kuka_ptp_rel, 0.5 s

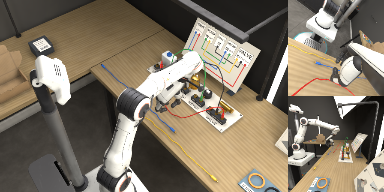R joints -16 19 90 -121 -122 65, 487 174 114, 11 7 -99, -98 19 -10, 8, tips 24 45 154, 25 88 157, 9 61 105, -14 58 94, -30 55 85. Torso joints 429. Base. Camera -172 -608 1373, 36 55 -75, 81 -58 -3

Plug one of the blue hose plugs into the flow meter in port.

PTP_REL {A1 -11.25, A2 12.82, A3 -3.90, A4 -15.20, A5 -8.10, A6 14.88}
GRIP(8.2)
